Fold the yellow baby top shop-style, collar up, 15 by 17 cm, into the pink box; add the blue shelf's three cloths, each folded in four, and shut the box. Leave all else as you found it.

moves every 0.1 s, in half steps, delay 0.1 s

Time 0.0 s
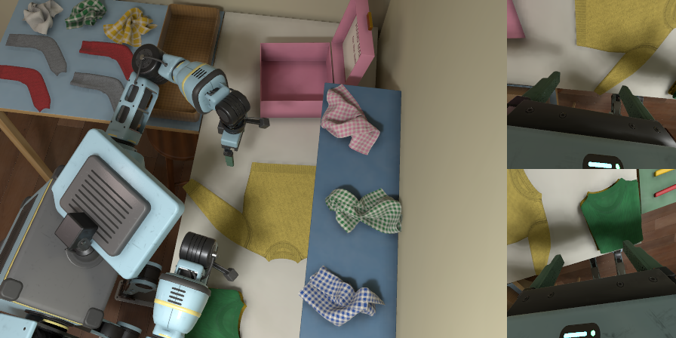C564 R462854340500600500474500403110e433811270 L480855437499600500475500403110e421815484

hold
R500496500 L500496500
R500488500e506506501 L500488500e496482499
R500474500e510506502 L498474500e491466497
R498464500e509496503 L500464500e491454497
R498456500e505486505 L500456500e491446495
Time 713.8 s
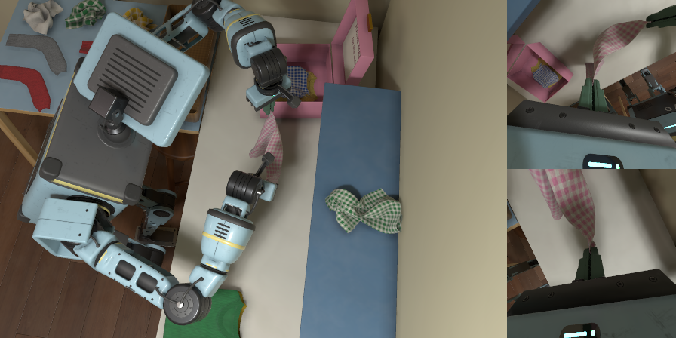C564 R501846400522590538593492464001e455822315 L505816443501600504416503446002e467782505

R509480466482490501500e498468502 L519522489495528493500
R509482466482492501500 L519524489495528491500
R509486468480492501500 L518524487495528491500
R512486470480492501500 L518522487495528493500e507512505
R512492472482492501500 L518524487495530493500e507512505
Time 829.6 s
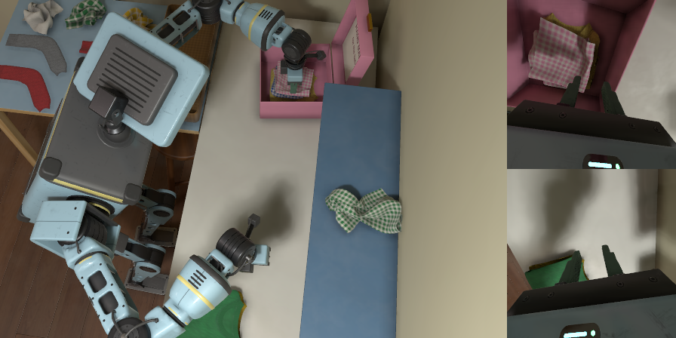C564 R496857350522596514597480487038e428811290 L526876510500600500500500400045e457817544

L503458536500500500505
L506460542
L507462543500500500505
L507466543
L506470540500500500505
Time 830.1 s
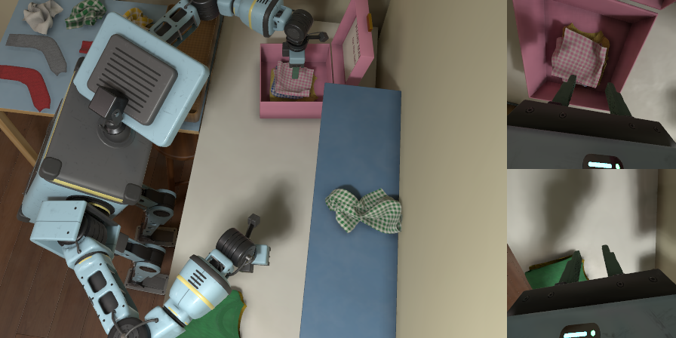C564 R496857350522596514597480487038e428811290 L527866519500600500500500400055e455815546

L505476532
L504480524e500486498
L502488514
hold
hold
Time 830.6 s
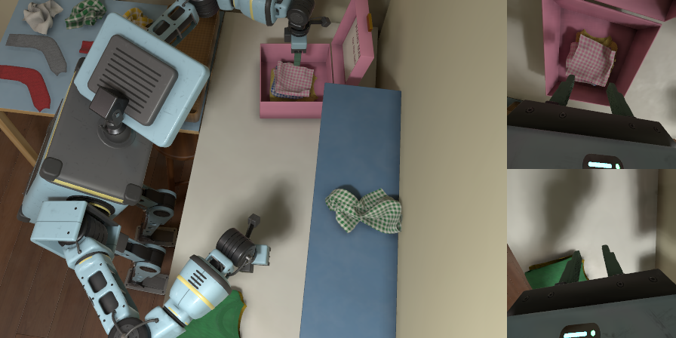C564 R496857350522596514597480487038e428811290 L529860526500600500500500400060e454813546

hold
R504488501503496493500 L496496484496508499497
R509476503506490489500 L489490469491518495495
R510466502508488487500 L483484458491522493500
R512462502506488487500 L480480450491522493500
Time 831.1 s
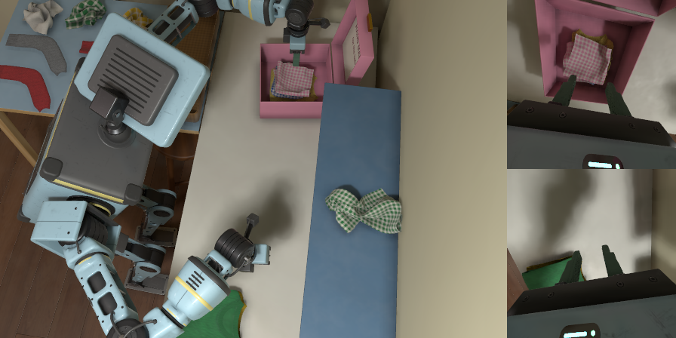C564 R497854351527595518596475491038e426811289 L527859522502600496491496400055e453813548

R513458504506488485500 L479478444489522496500
R513454506508488485500 L479478443489520496495
R513452504508488487500 L477478441489520494500
R515450504506488487500e494488499 L474478437489522494500e494492503
R515452504506490487500e496488501 L474480437489522496500
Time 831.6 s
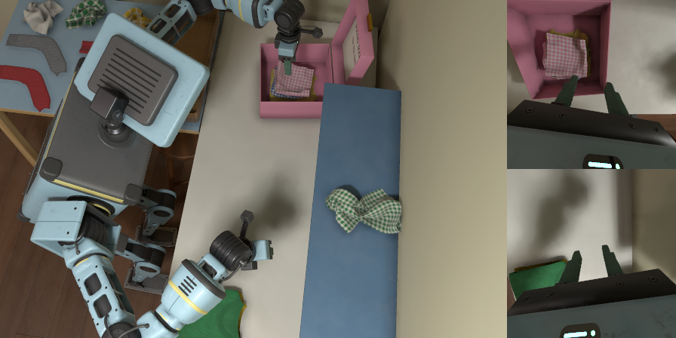C564 R500843352535590527593464499038e424811288 L522854509506599487474489404050e451813549

R515454506508490487497e496490501 L474482439491522495495
R515458506508488487497 L475488443491522493500
R517460505506488487500 L476492447489522494500
R515466506506488487500 L478498449488520490500
R517472505508488485500 L478502449486518486500
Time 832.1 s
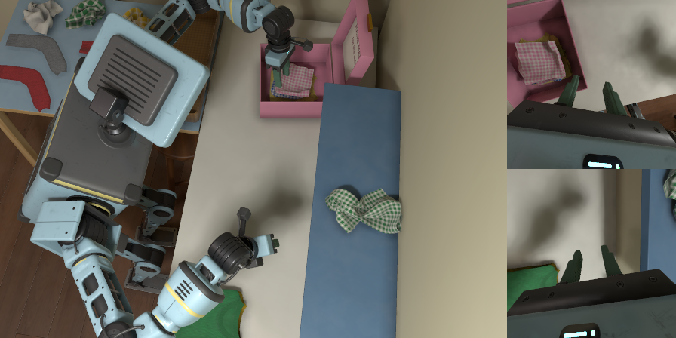C564 R505830353543582537587451507035e423809288 L515849491508597475452482414045e450813550

R517476505505490483500 L476502449485518484500
R519480507503492481500 L476502447485518484497
R522480511501494480500 L476504447487518484500e487504510
R524482510501494478500 L474506447487518484500
R524482514501494478500 L472506448485518484500
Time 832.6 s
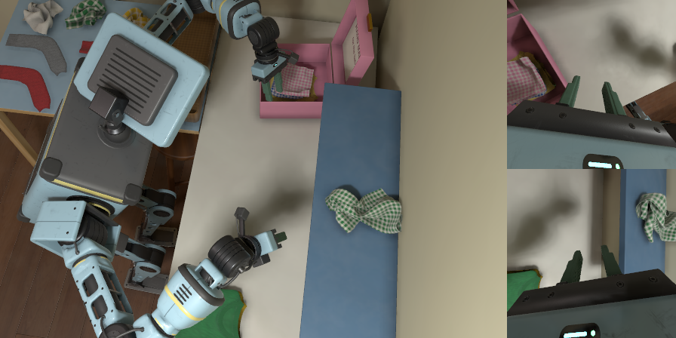C564 R509824355552574543578439511035e423810288 L509850478517591463437481424042e447815552

R524484514501494478500 L472508450485516484500
R527482516501494478500 L474508449485516484500
R527484516503494479500 L474508447485518484497
R527486516503494479500 L474508449487518484500
R525486516501494478500 L473508454487518484500
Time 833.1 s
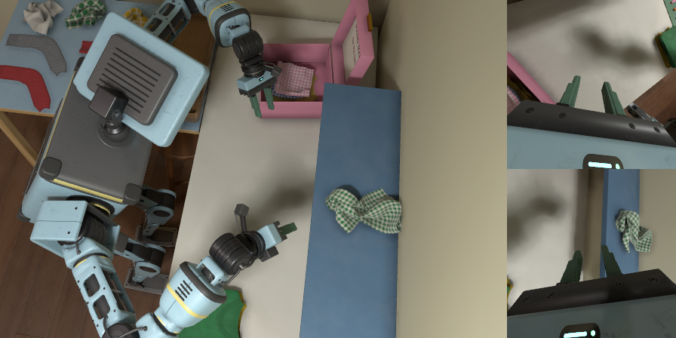C564 R517819360564560548562423515035e425812288 L501852463524581447422483439039e445818554

R525486516501494478500 L475506455485518484500
R525486518501492480500 L475506457485518484500e494504503
R523486517501494480500e507504503 L478506461487518484500
R520488513503494477500e502506500 L478506463487518482497
R518488513503494477500e502508500 L481506467485518482500
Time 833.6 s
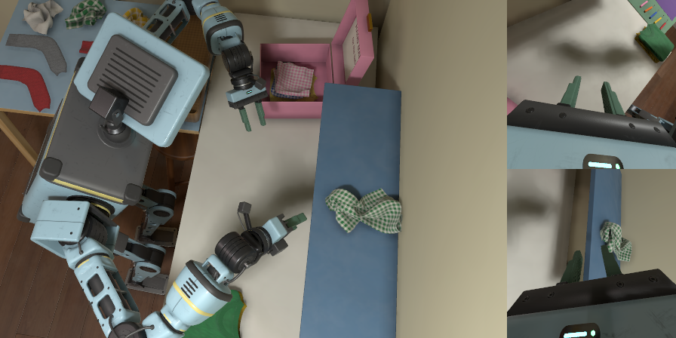C564 R523815364571546553544412518035e427814289 L495853451526570434411490455039e444820555

R516492512501494480500 L483504470485518484500
R514490510501494478500 L486502476487518484500
R511490506501494480500 L489500481487516484500
R505496503500496488500 L494500489493510491500
hold
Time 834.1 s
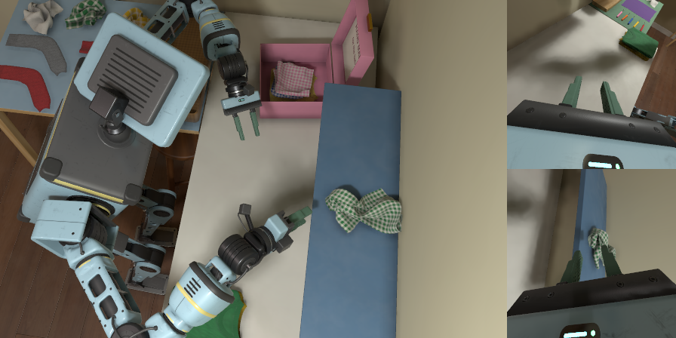C564 R527813367576532557526405519035e428817289 L491854445525558422405500470036e443824556

R500500500
hold
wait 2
R508496499502496500500
R516492498502490500497
R524490498502488498500
